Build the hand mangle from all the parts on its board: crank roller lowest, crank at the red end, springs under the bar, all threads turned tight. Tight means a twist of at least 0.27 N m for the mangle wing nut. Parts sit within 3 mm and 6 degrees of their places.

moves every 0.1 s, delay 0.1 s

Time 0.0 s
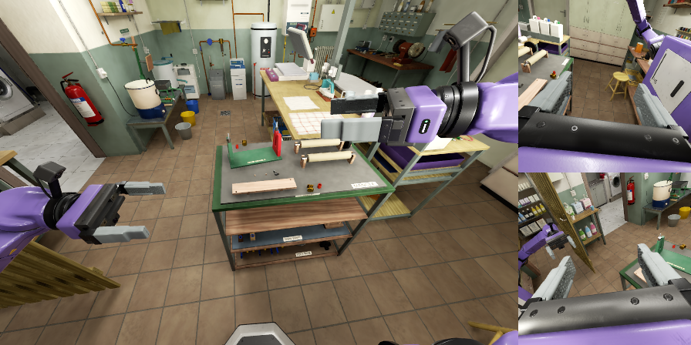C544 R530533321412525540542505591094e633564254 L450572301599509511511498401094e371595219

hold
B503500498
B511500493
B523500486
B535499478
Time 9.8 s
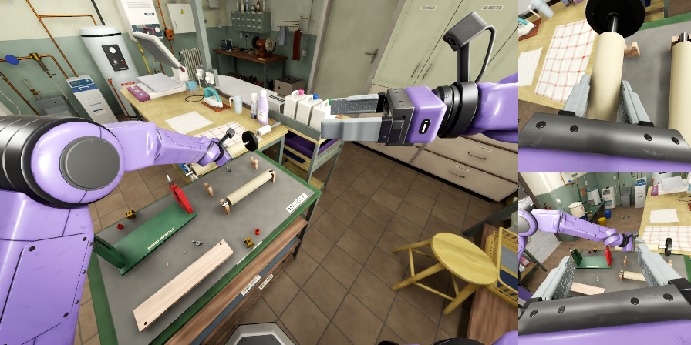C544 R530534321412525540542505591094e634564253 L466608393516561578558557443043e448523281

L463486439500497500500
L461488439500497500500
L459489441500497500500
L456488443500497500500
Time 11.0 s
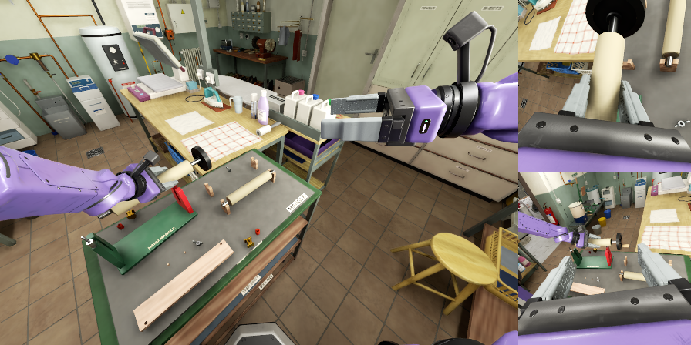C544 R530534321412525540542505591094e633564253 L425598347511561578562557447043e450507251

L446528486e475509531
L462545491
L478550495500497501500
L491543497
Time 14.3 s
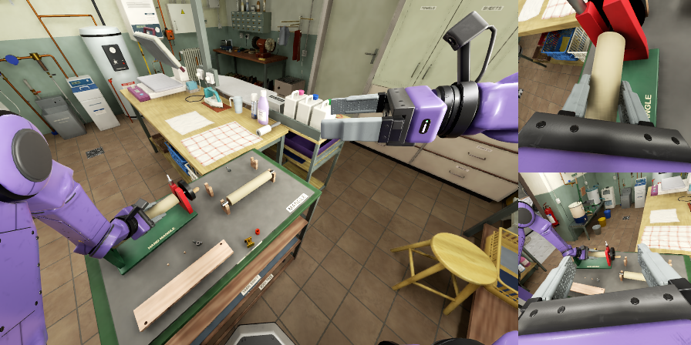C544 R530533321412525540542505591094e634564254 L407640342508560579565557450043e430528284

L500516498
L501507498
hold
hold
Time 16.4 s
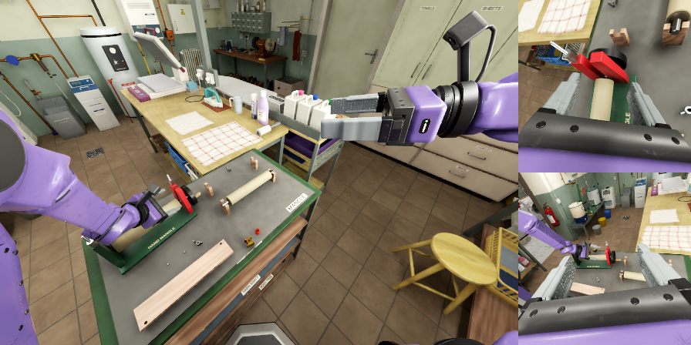C544 R530533321412525540542505591094e633564254 L427622346513564576565552445072e446515270

L565498532497503496500
L565503532497504496500
L565505532497504496500e513509510
L565505532497503496500e509510512
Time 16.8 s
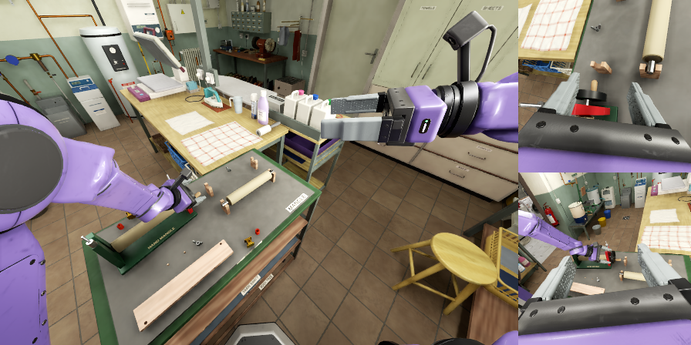C544 R530533321412525540542505591094e633564254 L448622357518566573565547441072e453517272

L565504532497503496500
L565504532497503496500
L566504532497503496500
L565504532497503496500
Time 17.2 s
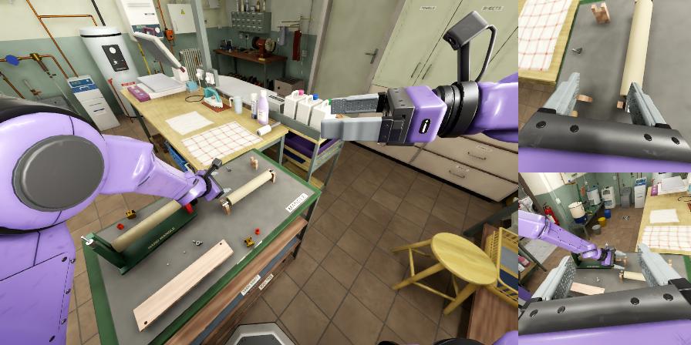C544 R530533321412525540542505591094e633564254 L470624368524568570565542437072e456521277

L565505531497503497500
L563507531497503497500
L557515528497503496500
L548522524
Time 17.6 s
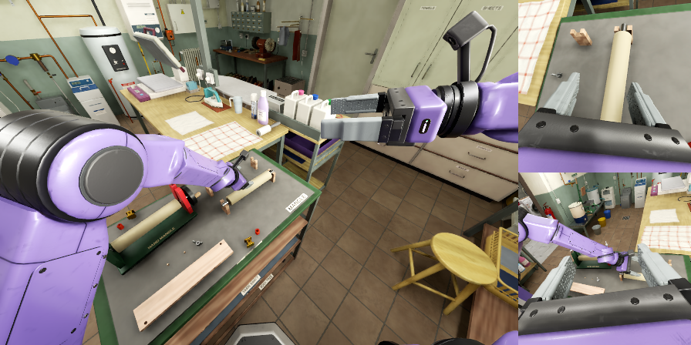C544 R530533321412525540542505591094e633564254 L491626378528570566565537433072e458530284

L531525516498502497500
L517523509
L506515504
hold
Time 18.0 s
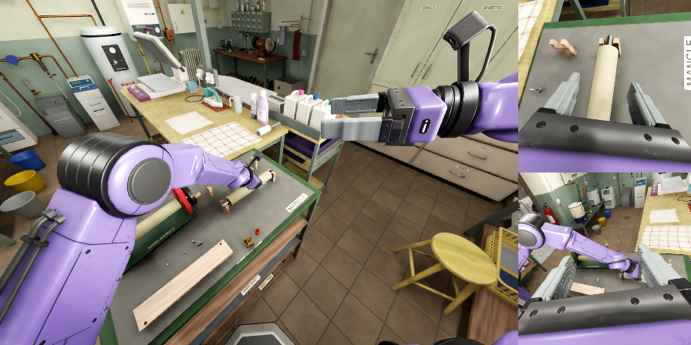C544 R530533321412525540542505591094e633564254 L499634383531570564564534432072e460538290

hold
hold
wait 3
L499501500
hold
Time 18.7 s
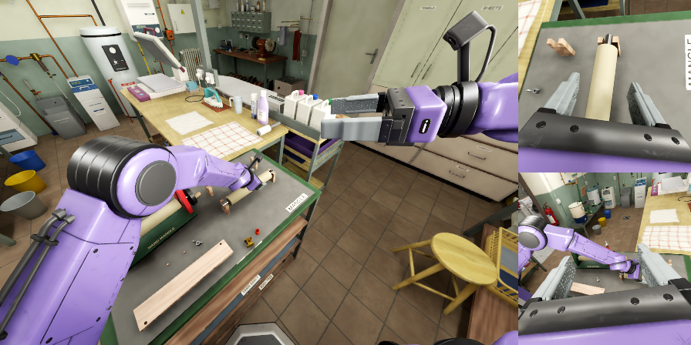C544 R530533321412525540542505591094e633564254 L499634383531570564564534432072e460539290

hold
hold
L498506503
L497514505
L494523507
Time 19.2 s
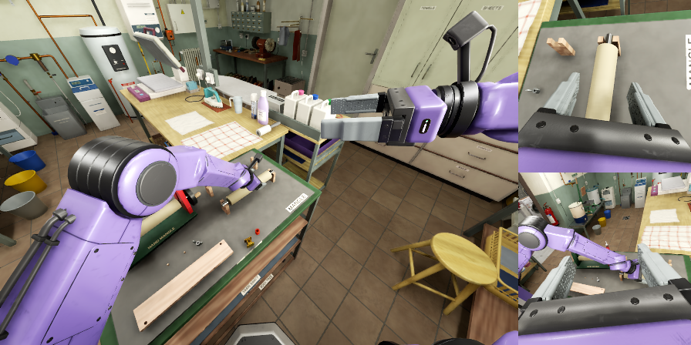C544 R530533321412525540542505591094e633564254 L499636383531570564564534432072e460540291

L493529508
L493527508
L495521506
L497512504
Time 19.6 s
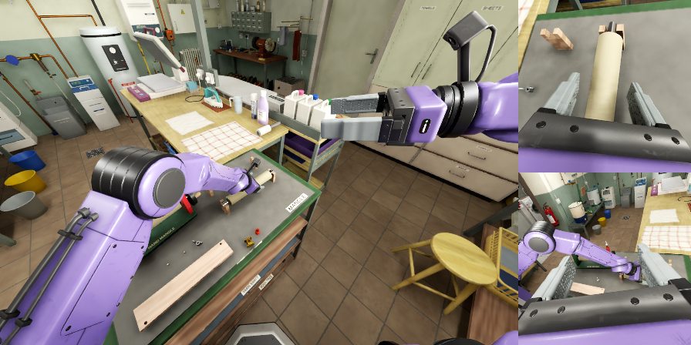C544 R530533321412525540542505591094e633564254 L497644386531570564564534431072e460547294

hold
L499501500
L499500499500500500462
hold
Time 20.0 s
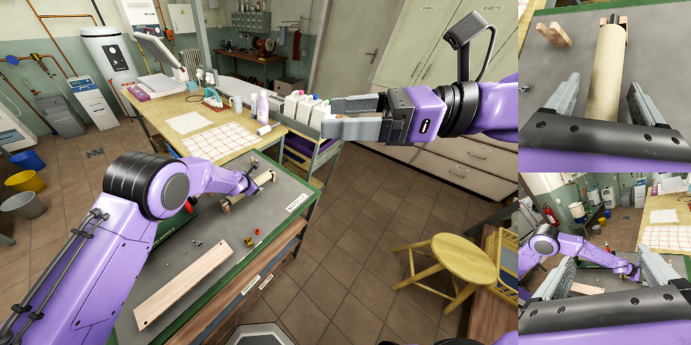C544 R530533321412525540542505591094e633564254 L497646387531570564564534432072e461548295

L500500500
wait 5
L500499501
hold
hold
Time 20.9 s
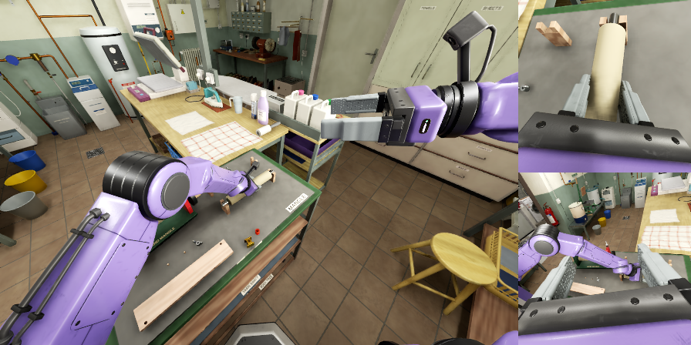C544 R530533321412525540542505591094e633564254 L496646386531570564564534431043e460548295

hold
hold
L501490500
L499480499
